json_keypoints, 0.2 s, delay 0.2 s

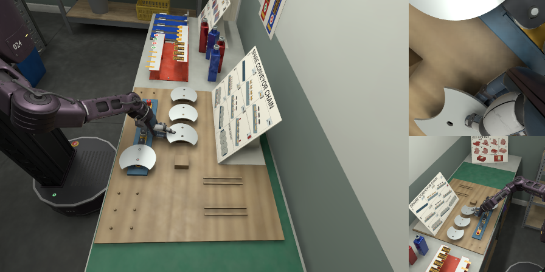R 629 -189 874, 97 -2 -26, -26 0 -97, 0, tips 13 36 103, 20 45 105, 5 45 105, -8 34 53, -17 33 48. Base. Camera 660 -708 1527, 11 61 -78, 99 -5 11
{"arm": {"points": [512.7, -186.8, 904.9, 631.3, -189.1, 883.9, 626.2, -189.1, 864.5], "thumb": [12.8, 36.4, 103.3], "index": [19.6, 45.1, 105.1], "middle": [5.1, 45.2, 104.8], "ring": [-8.3, 33.8, 52.7], "little": [-17.5, 32.8, 47.8]}, "base": [0.0, 0.0, 0.000]}

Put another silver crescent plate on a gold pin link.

{"arm": {"points": [508.9, -186.7, 924.0, 629.2, -189.0, 919.7, 626.8, -189.0, 899.9], "thumb": [20.5, 75.3, 73.3], "index": [13.1, 20.3, 91.2], "middle": [3.1, 22.4, 89.1], "ring": [-8.3, 33.9, 51.1], "little": [-17.4, 32.8, 45.2]}, "base": [0.1, -0.1, 0.000]}
